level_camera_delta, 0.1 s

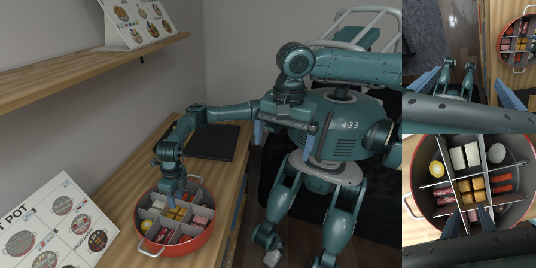R -123 598 544, -1 100 -3, 39 3 92, 36. L 179 322 452, 0 100 0, -78 0 63, 110. Base. Camera 725, -3 52 85, 100 6 0

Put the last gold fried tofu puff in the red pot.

R501498500503500499500 L500500500
